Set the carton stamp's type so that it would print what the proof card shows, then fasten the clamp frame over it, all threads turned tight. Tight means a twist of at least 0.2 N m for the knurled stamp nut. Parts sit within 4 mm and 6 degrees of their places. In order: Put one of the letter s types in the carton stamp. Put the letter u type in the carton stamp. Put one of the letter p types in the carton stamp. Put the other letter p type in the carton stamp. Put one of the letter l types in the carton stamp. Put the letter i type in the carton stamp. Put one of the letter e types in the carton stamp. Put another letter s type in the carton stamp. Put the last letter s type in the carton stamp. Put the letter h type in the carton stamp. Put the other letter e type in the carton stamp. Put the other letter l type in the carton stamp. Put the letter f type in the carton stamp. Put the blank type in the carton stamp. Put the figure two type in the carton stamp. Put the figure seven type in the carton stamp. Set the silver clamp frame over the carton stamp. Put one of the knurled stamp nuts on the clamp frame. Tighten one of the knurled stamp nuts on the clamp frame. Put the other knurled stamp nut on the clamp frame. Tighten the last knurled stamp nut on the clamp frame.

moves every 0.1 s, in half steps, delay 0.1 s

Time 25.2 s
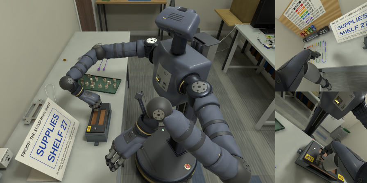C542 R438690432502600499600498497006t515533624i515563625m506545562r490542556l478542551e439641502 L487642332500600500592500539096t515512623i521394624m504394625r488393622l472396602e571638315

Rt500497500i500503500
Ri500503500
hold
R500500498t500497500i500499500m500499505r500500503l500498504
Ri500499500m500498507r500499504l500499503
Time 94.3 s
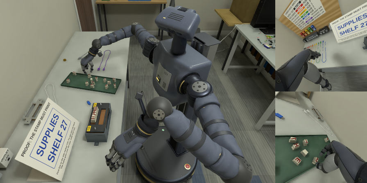C542 R407702534500600500412500452013t515527624i515567626m507543574r490540566l479539559e498638580 L488642332500600500592500539096t515512623i521394624m504394625r488393622l472396602e572637315

R502524500
R500512500
R500502500
hold
hold
Rt500505500i500494500
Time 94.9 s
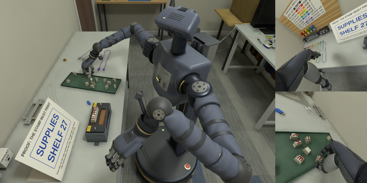C542 R407707534500600500412500452013t515527624i515567626m507543574r490540566l479539559e497638579 L488642332500600500592500539096t515512623i521394624m504394625r488393622l472396602e572637315

hold
Rt500505500i500494500
Rt500502499i500496499
Rt500508498i501491497m500500499r500501499l500500499
Rt501513496i502487495m500500497r500500497l501500497
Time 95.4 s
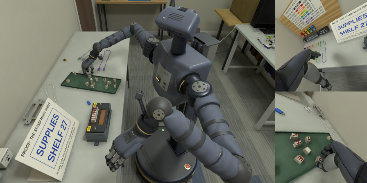C542 R407707534500600500412500452008t515530625i515562626m507543574r490540566l479539559e497638579 L488642332500600500592500539096t515512623i521394624m504394625r488393622l472396602e572637315

R500486500t501515495i502486495
R500462500t502516495m500500497r500500497l501500497
R501432494m500500497r500500497e512508503
R504408484500504500500m500500497r500500497l500500498e512510503
R510402457500508500500m500500497r500500497l500500498
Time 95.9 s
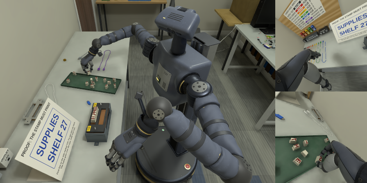C542 R408697533500600500412500452006t515531624i515561625m507543569r490540561l479539555e499638580 L488642333500600500592500539096t515512623i521394624m504394625r488393622l472396602e572637315

R519414422500512498500
R524438393500514498500m500500497r500501497l500501498
R527462379500514500500
R530484375500514500500m500500497l500501498 L498500500
R532494372500516498500m500501498r499501499
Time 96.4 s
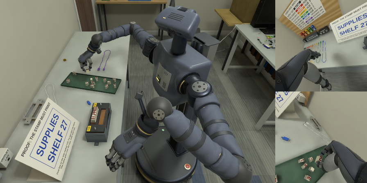C542 R413680508500600500407500463006t515531624i515561625m507543565r490541557l479540552e492636578 L488642332500600500592500539096t515512623i521394624m504394625r488393622l472396602e572637315

R532500370500516498500
R530500371500516500500e395466430
R530500371500516500500r500502499l500501499e391462414
R530498371498518500500e394460397
R532502368498518498500e398460379 L502500500
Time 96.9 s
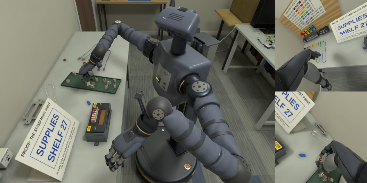C542 R422680474500600501403500477007t515531624i515561625m507544563r490542556l478542551e467628562 L487642333500600500592500539096t515512623i521394624m504394625r488393622l472396602e571637315

R532500370500516498500
R532500370500516500500
R532500370500516500500
R532500370500514500500e455486342
R532500370500514500500e471486346
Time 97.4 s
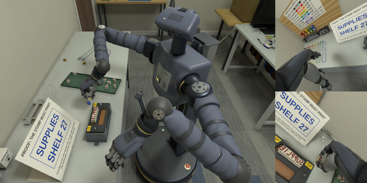C542 R430680440500600500400500492007t515531624i515561625m507544563r490543556l478542551e444620525 L488642333500600500592500539096t515512623i521394624m504394625r488393622l472396602e571638315

R531500377498512500500e488494352
R529500385498510500500e500504367
R523504407500508500500e506506395
R516514436500506500500e509506425
R509516465e506510457
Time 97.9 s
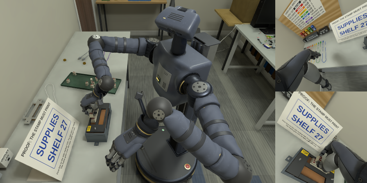C542 R437681410500600501400500502007t515531624i515561625m507544563r490543556l478542551e441619489 L488642332500600500592500539096t515512623i521394624m504394625r488393622l472396602e572637315

R503508488
hold
hold
hold
hold
R498504500500502502500
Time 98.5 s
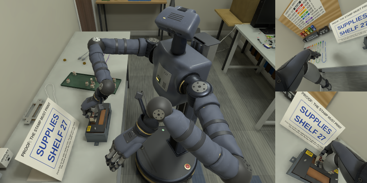C542 R438682407500600500400500503007t515531624i515561625m507544563r490543556l478542551e442620484 L488642333500600500592500539096t515512623i521394624m504394625r488393622l472396602e572637315

R496508500500504502500
R498516500500504500500
R500520500
R500522500
R500520502
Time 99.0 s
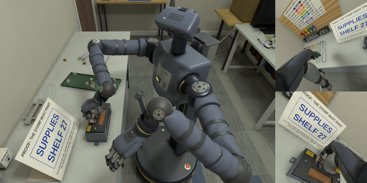C542 R437686407500600500400500505007t515531624i515561625m507544563r490543556l478542551e442622483 L488642333500600500592500539096t515512623i521394624m504394625r488393622l472396602e572637315

R500518502
R500514500
R500510500
R500508500
hold
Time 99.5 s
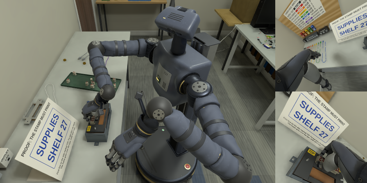C542 R437690407500600500400500505007t515531624i515561625m507544563r490543556l478542551e442625482 L488642333500600500592500539096t515512623i521394624m504394625r488393622l472396602e572637315

hold
hold
Rt501508498i501493498
Rt501500500i500499500
Rt500498500i500501500
Rt500497500i500502500
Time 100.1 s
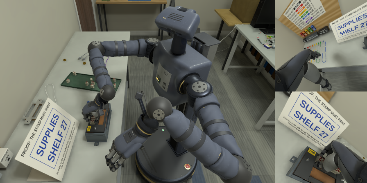C542 R437690407500600500400500505008t515530624i515561626m507544563r490543556l478542551e442625482 L488642333500600500592500539096t515512623i521394624m504394625r488393622l472396602e572637315

Rt500497500i500503500
hold
Rt500499500i500503500m500499503r500499502l500499501
Rm500500504r500498506l501498505
Rm499500504r500499505l500499504
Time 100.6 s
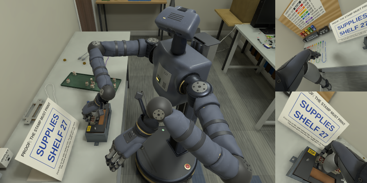C542 R437690407500600500400500505013t515527624i515565626m507544564r490543556l478542551e442625482 L488642333500600500592500539096t515512623i521394624m504394625r488393622l472396602e572637315

Rm499500507r500499503l500500504
R500498500r500500502l500499504
R500492500m500500505r500500502l501499504
R500480500r500500502l501499503
R500464502r500500502
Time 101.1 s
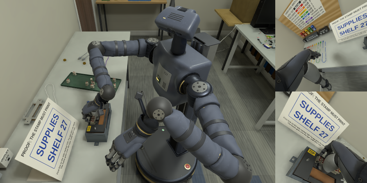C542 R437689407500600500400500505014t515527624i515567626m506543573r490541563l478539558e442625482 L488642333500600500592500539096t515512623i521394624m504394625r488393622l472396602e572637315

R490456525500502500500m500500501r500500502e499470528
R472458565500506500500e494470565
R457470598500508500500r500499501e493478597
R447486618500510500500r500499501
R445498624502510500500 L498498502
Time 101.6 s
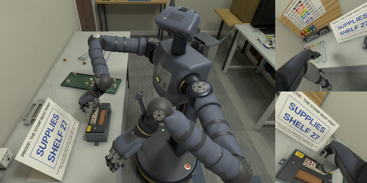C542 R432680419499600500400499509014t515527624i515567626m506543574r490541565l479539560e441619495 L488642332500600500592500539096t515512623i521394624m504394625r488393622l472396602e572637315

R445500624502512500500
R445500622500512500500e523502616
R445500622500512500500
R445500622500512500500 L502500500
R445500624500512500500
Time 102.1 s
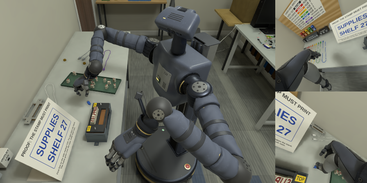C542 R417680452500600500402500519014t515527624i515567626m506543574r490540566l479539560e445620527 L487642332500600500592500539096t515512623i521394624m504394625r488393622l472396602e572637315

R445500624500512500500e549514594 L500500500
R445500624502512500500e552510585
R445498624500512500500e553514575 L500500500
R445500624500512500500e553520567
R445500624500512502500e549516556
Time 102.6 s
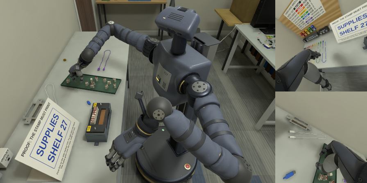C542 R402680485500600500404500530014t515527624i515567626m506543574r490540566l479539560e458624552 L488642332500600500592500539096t515512623i521394624m504394625r488393622l472396602e572637315

R445500622500512502500
R445500622500512500500
R445502622500512500500 L500500500
R445510622500512502500
R447526619502512502500
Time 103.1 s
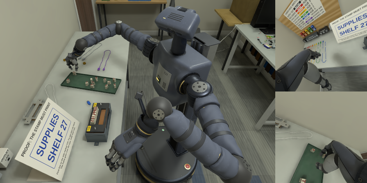C542 R388680518501600499408501540014t515527624i515567626m506543574r490540566l479539560e469629564 L488642333500600500592500539096t515512623i521394624m504394625r488393622l472396602e572637315

R454546605502510500500
R465570580500508500500
R476578548500506502500e493508493
R488568519500504502500e489504491
R496544502
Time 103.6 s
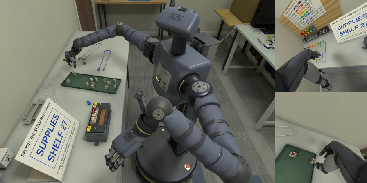C542 R377694542501600500412501547014t515527624i515567626m506543574r490540566l479539560e471632565 L487642333500600500592500539096t515512623i521394624m504394625r488393622l472396602e572637315

L502500498
R502504498
hold
hold
hold
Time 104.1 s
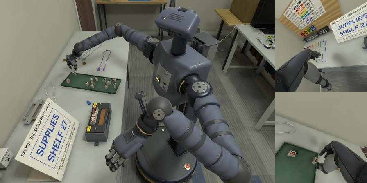C542 R376699543500600500412500548014t515527624i515567626m506543574r490540566l479539560e470633565 L488642332500600500592500539096t515512623i521394624m504394625r488393622l472396602e572638315

R500518498
R500536498
R500540498
R500532498
R500516500
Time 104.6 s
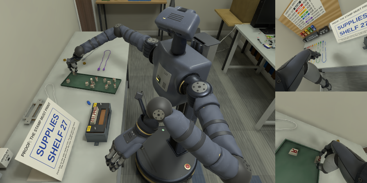C542 R376706542500600500412500548014t515527624i515567626m506543574r490540566l479539560e469634564 L487642332500600500592500539096t515512623i521394624m504394625r488393622l472396602e572638315

hold
hold
R502500500t500504500i500495500
Rt500505500
Rt500505500i500494500
Rt500504500i501494500
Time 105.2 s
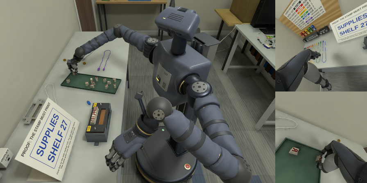C542 R376707542500600500412500548009t515529624i516563626m506543574r490540566l479539560e468634563 L488642332500600500592500539096t515512623i521394624m504394625r488393622l472396602e572638315

Rt500504499i501494498
Rt501509497i502489496m500500497r500500498l500500498
R500496500t501515495i502486494r500500497l501500497
R500474500m500500497r500500497
R500446498m500500497r500500497l501501497
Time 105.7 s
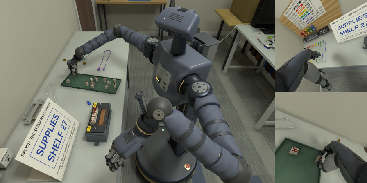C542 R377707542500600500412500548007t515530624i516560625m506544572r490540564l479539558e468634563 L488642332500600500592500539096t515512623i521394624m504394625r488393622l472396602e572638315

R507416489500496500500m500500497r500500497
R518398474500492500500i502486496m500500497r500500497l500500498
R535406446500490500500m500500497r500500497l500500498
R553426419500488500500
R565452399502488500500m500500497r500501498l500501498e504488502 L500500500
